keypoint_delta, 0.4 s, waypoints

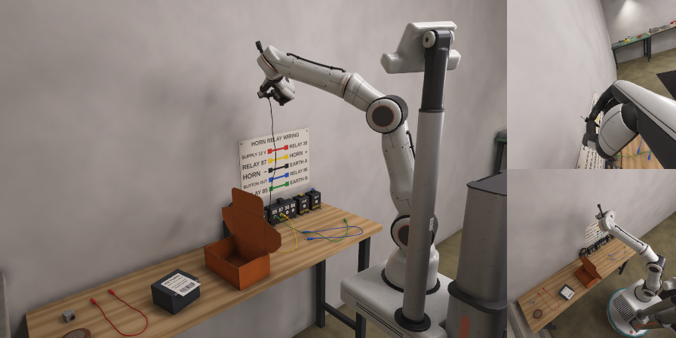R 49 130 1477, -47 57 67, 85 8 53, 0, tips 25 53 154, 26 78 156, 9 64 88, -15 62 79, -31 60 72. Base. Camera 761, -1 28 96, 100 5 0

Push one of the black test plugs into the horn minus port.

R501501500499500499499500500t503516491i503485491m500501497r500501497l500501498 B500500500
